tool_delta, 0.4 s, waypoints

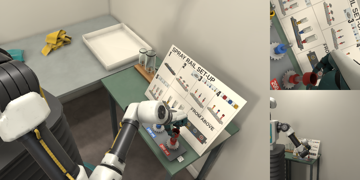R 164 730 473, 29 93 -21, 58 0 81, 16, tips 15 24 124, 15 66 125, 7 45 63, -10 43 56, -22 41 51. Base. Camera 1631, 0 72 69, 100 0 0

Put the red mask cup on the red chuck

R511500531500500500485t501515496i502486496m500499500r500500500l501499501 B500500500
